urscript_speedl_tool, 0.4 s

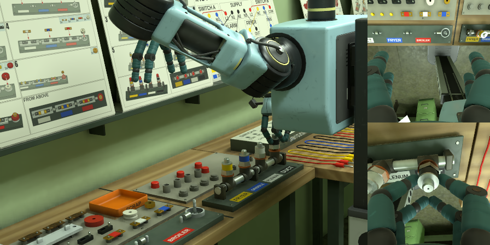R 266 493 1812, 10 99 -9, 67 0 74, 23, tips 18 -20 131, 19 19 131, -19 7 127, -19 -7 127. L -66 208 1403, 0 100 0, 60 0 80, 112, tips 19 66 131, 19 -66 131, -19 -66 131, -19 66 131. Base. Camera 597, -1 23 97, 100 5 0

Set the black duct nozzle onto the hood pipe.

speedl(in_tool([-0.001, -0.007, 0.000, 0.07, 0.00, 0.53]), a=5) # right
rq_move(236) # right
set_thumb([0.000, 0.000, 0.000]) # right
set_index([-0.003, 0.000, 0.000]) # right
set_middle([0.000, 0.000, 0.000]) # right
set_ring([0.000, 0.000, 0.000]) # right
speedl(in_tool([0.000, -0.001, 0.000, 0.00, 0.00, 0.00]), a=5) # left
rq_move(0) # left
set_thumb([0.000, 0.000, 0.000]) # left
set_index([0.000, 0.000, 0.000]) # left
set_middle([0.000, 0.000, 0.000]) # left
set_ring([0.000, 0.000, 0.000]) # left
set_base([0.000, 0.000, 0.000])
